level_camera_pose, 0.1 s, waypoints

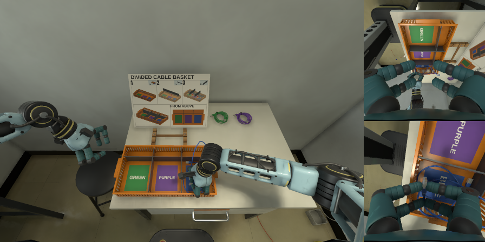R 58 678 200, -16 98 -9, -24 5 97, 2, tips 19 -9 108, 19 9 107, -19 5 110, -19 -6 110. L -272 507 266, 42 91 0, 0 -1 100, 27, tips 19 22 109, 19 -22 109, -19 -22 109, -19 22 109. Base. Head 0 52. Camera 1515, 0 79 62, 100 0 0
R514670300484598491476505597002t500500500i500500500m500500500r500500500 L432627316542591500500499600027t500500500i500500500m500500500r500500500 B500500500 E500500

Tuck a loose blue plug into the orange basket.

R513669300486599493495507600000t500507495i500492494m500488490r500513489 L432627317542591501500499600027r500499500
